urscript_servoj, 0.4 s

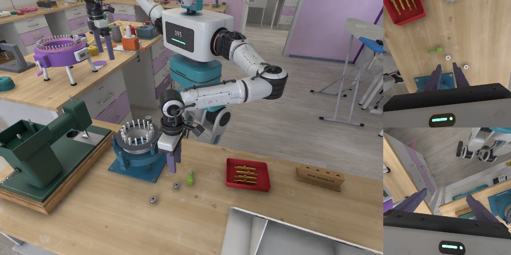R joints -16 126 25 114 -56 81 -146, 375 -332 303, 0 0 -100, 0 100 0, 128. L joints 87 63 -92 92 89 -86 -31, 477 382 131, -1 -1 -100, 86 52 -1, 37. Torso joints 374. Base. Camera 744 759 685, -52 -57 -64, -75 66 2
servoj([-0.2766, 2.1994, 0.4422, 1.9850, -0.9771, 1.4202, -2.5450]) # right
rq_move(0) # right
servoj([1.5253, 1.1075, -1.5988, 1.6031, 1.5605, -1.5023, -0.5331]) # left
rq_move(182) # left
set_torso([0.374])
set_base([0.000, 0.000, 0.0000])

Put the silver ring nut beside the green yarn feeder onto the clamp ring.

servoj([-0.2763, 2.1995, 0.4419, 1.9858, -0.9773, 1.4205, -2.5446]) # right
servoj([1.3762, 1.0793, -1.6288, 1.5421, 1.4846, -1.3358, -0.4863]) # left
set_base([0.000, 0.000, -0.0003])
